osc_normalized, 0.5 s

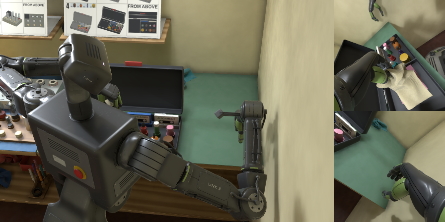R 487 -277 939, 1 0 -100, 84 54 0, 47, tips 14 16 125, 21 78 126, 4 78 126, -13 79 122, -28 81 110. L 327 208 946, -1 0 -100, -45 90 0, 0, tips 15 -44 123, 21 -57 126, 3 -55 124, -13 -51 122, -28 -53 110. Base. Camera -544 -718 1953, 62 46 -63, 57 -82 -4

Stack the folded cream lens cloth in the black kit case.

[0.002, -0.001, -0.001, 0.000, 0.000, 0.000, 0.02, 0.000, 0.000, 0.000, 0.000, 0.000, 0.000, 0.000, 0.000, 0.000, 0.000, 0.000, 0.000, 0.000, 0.000, 0.000, -0.001, -0.019, -0.128, 0.000, 0.000, 0.000, 0.99, 0.000, 0.000, 0.000, 0.000, 0.000, 0.000, 0.000, 0.000, 0.000, 0.000, 0.000, 0.000, 0.000, 0.000, 0.000, 0.000, 0.000, 0.000]
